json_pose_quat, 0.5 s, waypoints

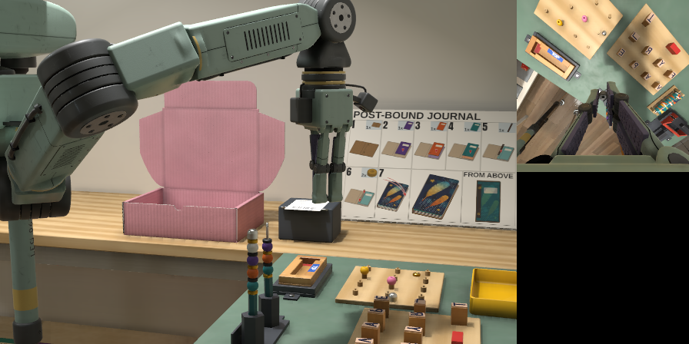R 691 43 193, 1 0 -100, 63 -77 0, 12. Camera 898 -979 369, -28 95 -14, 96 29 0
{"arm": {"position": [0.691, 0.043, 0.193], "rotation": [0.000, 0.942, 0.337, 0.004], "gripper": 0.012}}

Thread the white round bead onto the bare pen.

{"arm": {"position": [0.635, -0.021, 0.206], "rotation": [0.000, 0.890, 0.457, -0.002], "gripper": 0.008}}
